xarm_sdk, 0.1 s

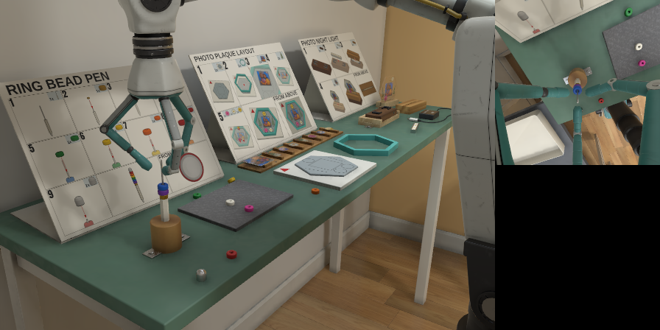R 480 235 121, 0 0 -100, -71 -71 0, 30, tips 0 -21 168, 19 10 168, -19 11 168. Camera -145 643 410, 68 -65 -34, -70 -72 0
arm.set_servo_cartesian([480.5, 234.8, 120.5, 180.0, 0.0, -45.1])
arm.set_gripper_position(146)
arm.move_thumb(0.0, -21.3, 167.5)
arm.move_index(18.6, 10.4, 167.5)
arm.move_middle(-18.8, 10.9, 167.6)

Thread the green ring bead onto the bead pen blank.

arm.set_servo_cartesian([480.9, 235.4, 153.7, 179.9, 0.1, -45.1])
arm.set_gripper_position(147)
arm.move_thumb(0.0, -21.4, 167.6)
arm.move_index(18.3, 10.3, 167.4)
arm.move_middle(-18.9, 11.0, 167.5)
